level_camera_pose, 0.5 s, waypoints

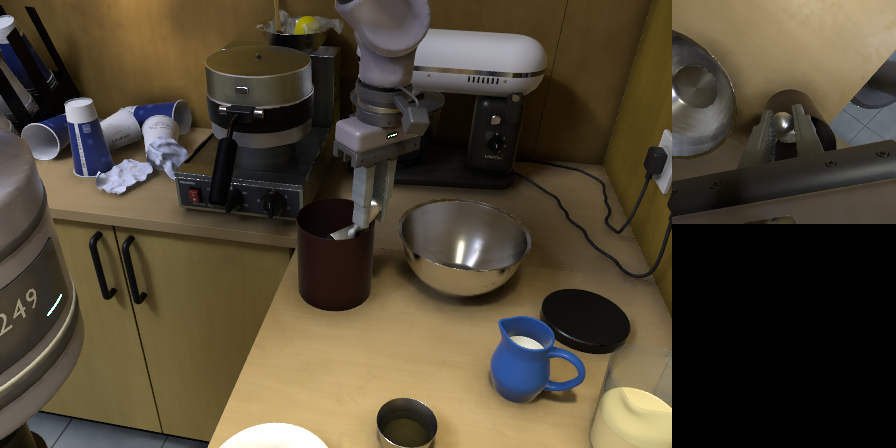R 53 416 674, -5 100 0, -79 -4 -61, 21. Camera 1392, 1 54 84, 100 -1 0
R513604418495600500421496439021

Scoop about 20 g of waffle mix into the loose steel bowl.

R516595416489599507422496438013
